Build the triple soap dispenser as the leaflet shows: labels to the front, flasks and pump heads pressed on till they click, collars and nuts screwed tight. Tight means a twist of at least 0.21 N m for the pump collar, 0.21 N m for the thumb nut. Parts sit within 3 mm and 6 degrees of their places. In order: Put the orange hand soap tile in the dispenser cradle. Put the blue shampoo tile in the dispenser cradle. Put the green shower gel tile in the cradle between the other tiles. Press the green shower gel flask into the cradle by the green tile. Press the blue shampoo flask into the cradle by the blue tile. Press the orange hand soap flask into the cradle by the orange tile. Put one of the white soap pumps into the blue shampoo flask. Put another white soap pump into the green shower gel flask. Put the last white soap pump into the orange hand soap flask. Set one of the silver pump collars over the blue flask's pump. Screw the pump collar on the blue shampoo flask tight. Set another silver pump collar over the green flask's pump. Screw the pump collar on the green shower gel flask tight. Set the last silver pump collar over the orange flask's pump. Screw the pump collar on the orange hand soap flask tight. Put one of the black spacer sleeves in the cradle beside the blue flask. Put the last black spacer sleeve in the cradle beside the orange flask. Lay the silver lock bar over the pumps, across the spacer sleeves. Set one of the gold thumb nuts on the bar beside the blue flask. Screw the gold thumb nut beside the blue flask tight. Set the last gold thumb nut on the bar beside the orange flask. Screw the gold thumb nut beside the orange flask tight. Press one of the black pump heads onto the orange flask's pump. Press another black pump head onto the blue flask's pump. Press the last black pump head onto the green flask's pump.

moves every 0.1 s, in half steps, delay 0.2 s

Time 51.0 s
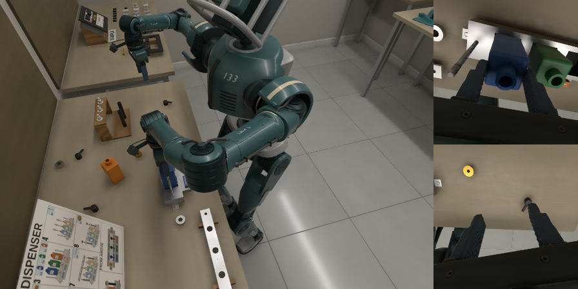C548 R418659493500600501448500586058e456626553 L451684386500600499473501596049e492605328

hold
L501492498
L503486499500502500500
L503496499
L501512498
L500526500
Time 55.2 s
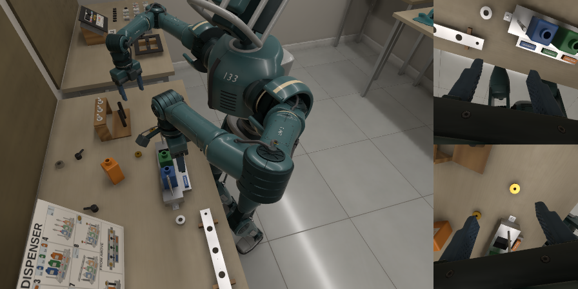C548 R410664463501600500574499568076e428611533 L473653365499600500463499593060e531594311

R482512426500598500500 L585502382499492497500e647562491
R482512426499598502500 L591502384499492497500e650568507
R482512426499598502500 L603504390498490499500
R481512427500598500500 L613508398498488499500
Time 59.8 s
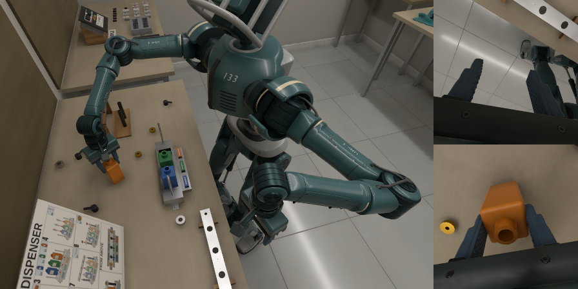C548 R395698399500600500431500427049e410615468 L523659318500600500448500585060e595628324

R510416506500426500500
R520410509500412500500
R531416515500404500500
R536430518502400501500e503464527
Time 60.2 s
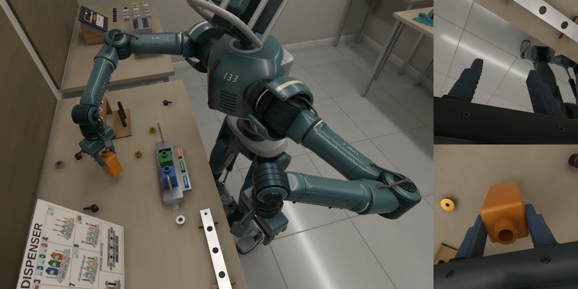C548 R396682400500600500468500405049e410608472 L523659318500600500448500585060e595628324

R538446519502402501500e502472524 Le498504499
R539460520503402499500e502482524
R543468522501402498500
R549472523500400500500
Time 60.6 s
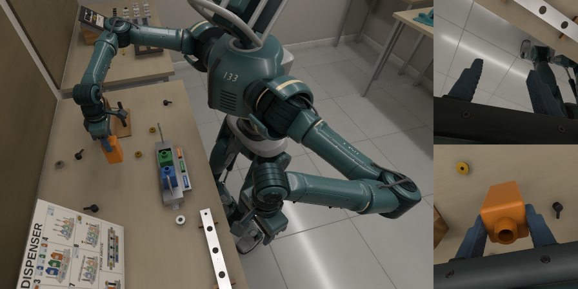C548 R404668404500600500539500408049e410602478 L523659318500600500448500585060e594628324

R552476525500402500500
R556482527501402498500
R558486528501402498500
R557492530500402500500e503494523
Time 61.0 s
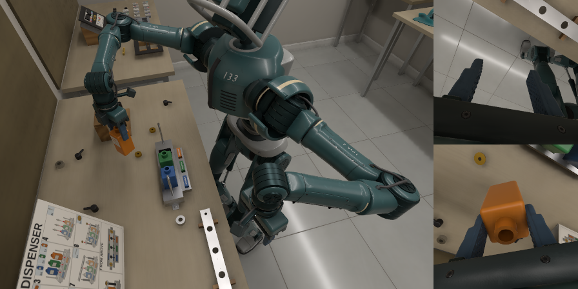C548 R415662409500600500591500458049e410601484 L523659318500600500448500585060e594628324

R558498528500402500500
R552502525500402500500
R548508525502402501500
R543516522503402499500
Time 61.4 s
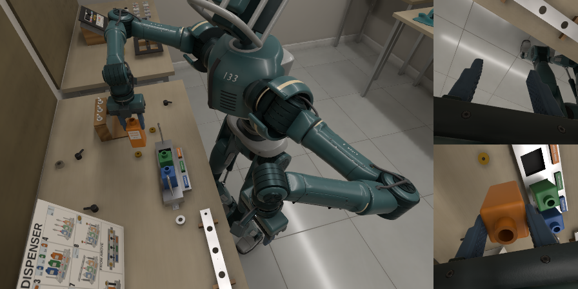C548 R427661415500600500596500530049e411601489 L523659318500600500448499585060e594628324

R539522520501400498500
R538538519500402500500e496518507
R538554519500402500500
R531570515500406500500
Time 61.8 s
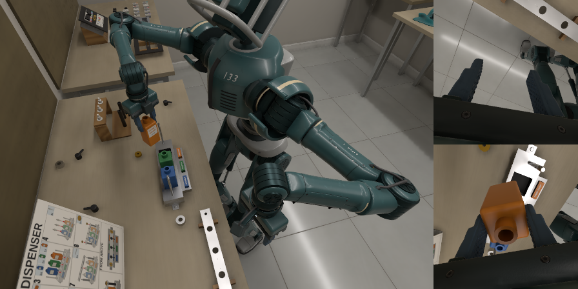C548 R436665420500600500551500586049e410605490 L523659318500600500448500585060e594628324

R522576510500414500500
R510566506500434500500
R503548502500454500500
R502526501500476500500
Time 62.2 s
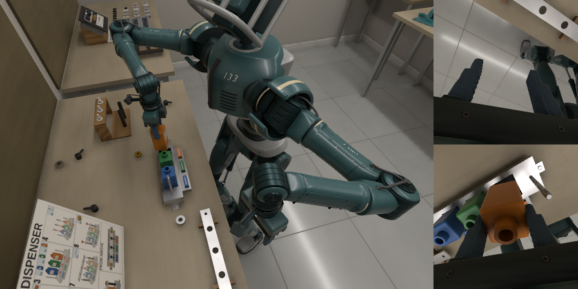C548 R442679423500600500488500599049e409614489 L523659318500600500448500585060e594628324

hold
hold
hold
hold
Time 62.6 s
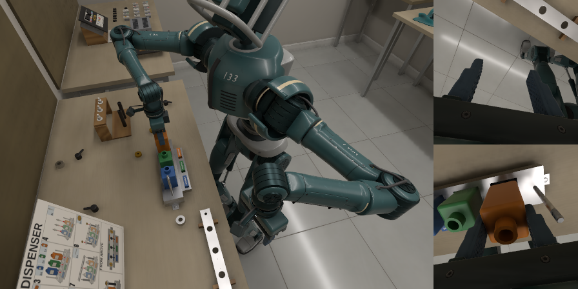C548 R442684423500600500472500596049e409615488 L523659318500600500448500585060e594628324

R500512500
R500528500503500499500e499504490
R499536502e499508490
R499534502e498518495
R502534501
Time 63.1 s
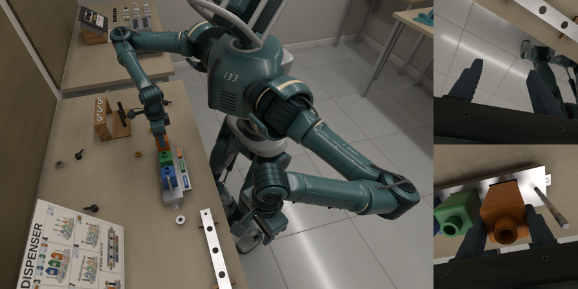C548 R442689423500600501473499596049e409617487 L523659318500600500448500585060e594628324

R500530500
R500518500
R500506500
hold
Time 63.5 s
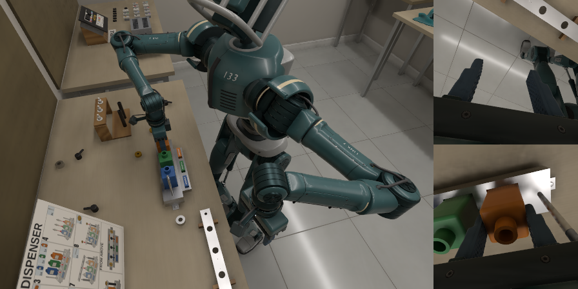C548 R442695423500600501473499596049e409620486 L523659318500600500448500585060e594628324

hold
R500510500
R500518500
R500524500
R500530500
R500530500
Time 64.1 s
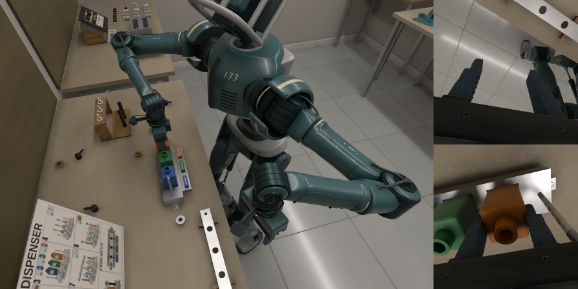C548 R442695423500600502473498596049e409621486 L524659318499600500448500585060e594628324

hold
hold
R500516500
R500504500500500500511
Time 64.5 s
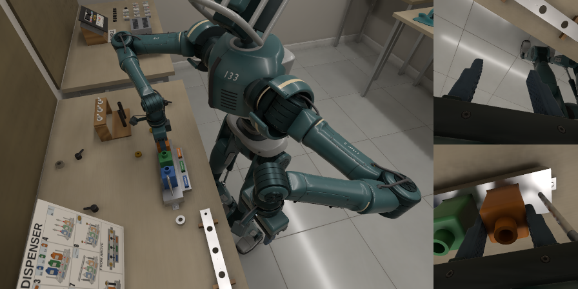C548 R442695423500600501473499596049e409621486 L524659318499600500448500585060e594628324

R500502500
hold
hold
hold
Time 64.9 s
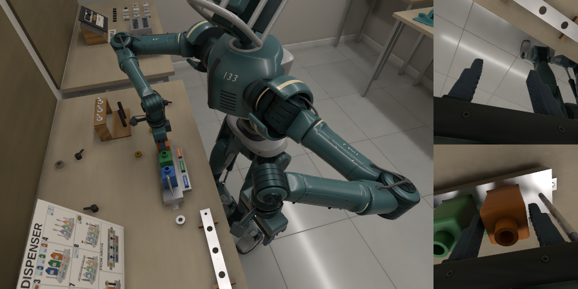C548 R442695423500600501473499596060e409621486 L523659318500600500448500585060e594628324

R498498499
hold
hold
hold
R500480500
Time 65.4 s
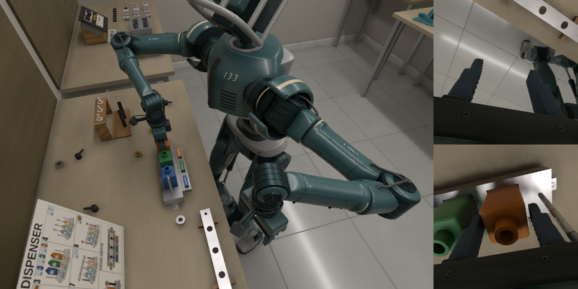C548 R442695423500600501473499596060e409621486 L523659318500600500448500585060e594628324

R500456500
R500432500
R493416505500502500476
R464408519
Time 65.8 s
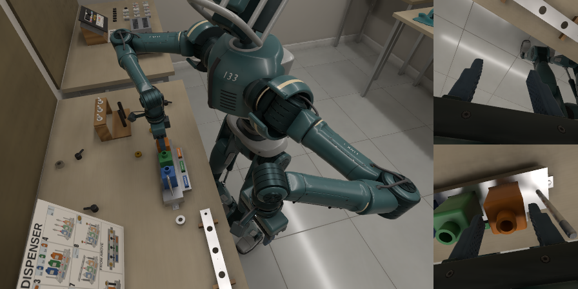C548 R442687423500600501473499596060e409616488 L523659318500600500448500585060e594628324

R435414534e516458573
R406440548e523474586
R388470556
R378492562
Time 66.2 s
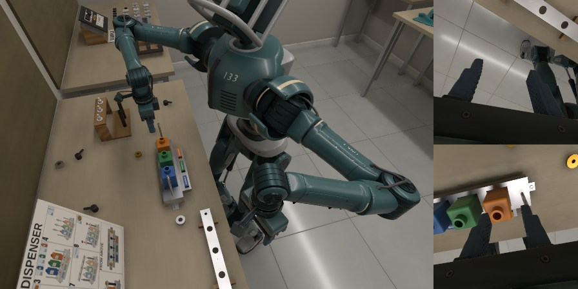C548 R429669430500600501473499596036e412608502 L523659318500600500448499585060e594628324

R377504564
R378508562
R378510562499500502500
R378514562e510506519
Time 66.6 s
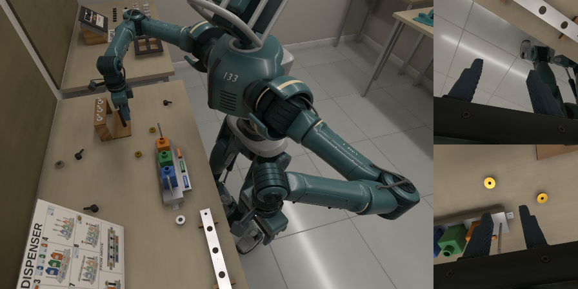C548 R403669443501600501473500596036e417611516 L523659318500600500448499585060e594628324

R378516562e503502506
R385520557
R400528551
R427534537
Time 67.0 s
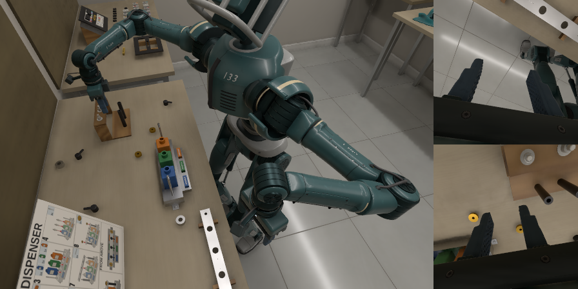C548 R378672456501600500474501596036e418613518 L523659318500600500448500585060e594628324

R457534519
R483522506
R496508500501500503500
hold
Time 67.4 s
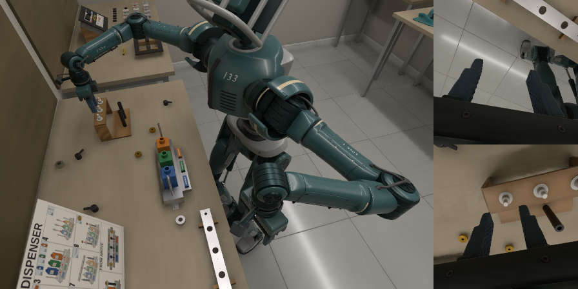C548 R367678462501600500474500596036e417615516 L523659318500600500448500585060e594628324

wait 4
R501500498
hold
hold
hold
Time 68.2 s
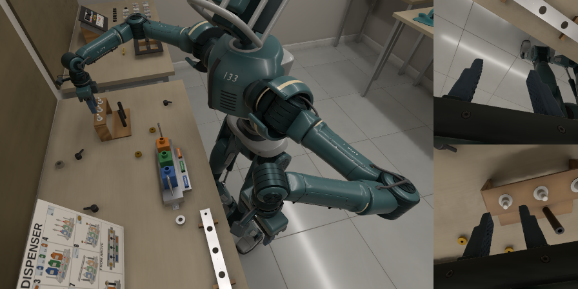C548 R367678461500600500474500596036e417615516 L523659318500600500448500585060e594628324

R501516498
R501534498
R501544498
R502546501
R502542501
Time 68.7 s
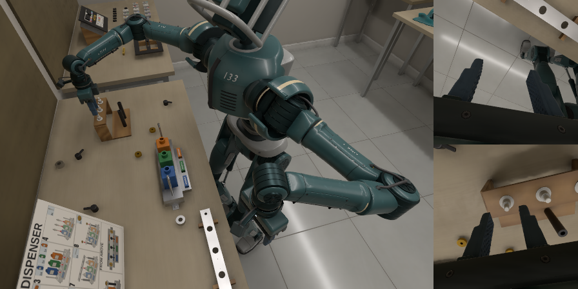C548 R367682461500600500474500596036e416617516 L523659318500600500448500585060e594628324

R500536500
R500522500
hold
hold
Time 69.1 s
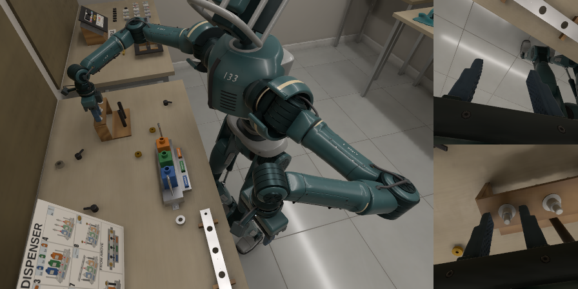C548 R368691461500600500473500596036e416620515 L523659318500600500448500585060e594628324

R499498502500500500474
hold
R500500500
hold
